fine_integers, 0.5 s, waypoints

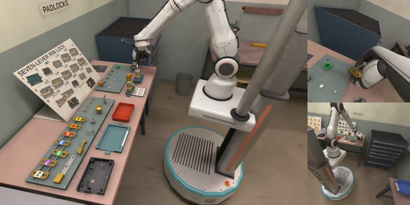R 659 -140 864, 26 2 -96, 19 -98 3, 39, tips 21 36 177, 34 96 178, 9 97 178, -14 57 94, -30 55 84. Base. Camera 148 850 1443, 26 -72 -65, -93 -36 3
65896,-13985,86391,30901,3066,4163,3949,2121,3587,17706,3380,9629,17826,897,9703,17842,-1397,5748,9370,-3040,5538,8436,0,0,0

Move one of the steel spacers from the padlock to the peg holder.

65873,-13974,86589,30922,3067,4123,5001,2121,2390,17906,3181,11215,18124,797,8503,17042,-1402,5770,9340,-3025,5497,8448,-8,-35,-1
